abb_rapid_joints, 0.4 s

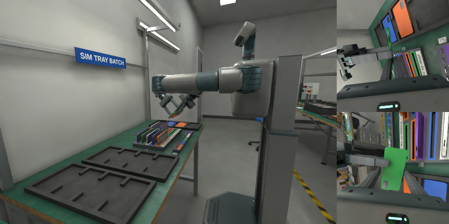R joints 86 29 -94 73 -53 107 -28, 551 -166 949, -68 18 -71, 69 -18 -71, 86. L joints 89 2 -99 123 41 -97 17, 533 -129 963, 68 -18 -71, -68 18 -71, 8. Torso joints 687. Base. Camera 152 997 1193, 37 -91 -19, -93 -37 -2
T_ROB_R: MoveAbsJ [86.2,29.2,-93.7,73.0,-52.9,106.5,-27.6], vmax, fine, tool0;
T_ROB_R: g_MoveTo 85.9;
T_ROB_L: MoveAbsJ [89.0,1.7,-98.5,123.0,41.3,-97.2,16.7], vmax, fine, tool0;
T_ROB_L: g_MoveTo 8.1;
Set_torso [686.9];
Set_base [0.0,0.0,0.0];

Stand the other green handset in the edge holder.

T_ROB_R: MoveAbsJ [87.5,28.7,-94.5,71.1,-52.0,107.7,-28.8], vmax, fine, tool0;
T_ROB_R: g_MoveTo 99.6;
T_ROB_L: MoveAbsJ [88.8,3.3,-97.0,123.1,44.5,-97.0,16.5], vmax, fine, tool0;
T_ROB_L: g_MoveTo 0.3;
Set_torso [684.7];
Set_base [0.0,0.1,0.0];
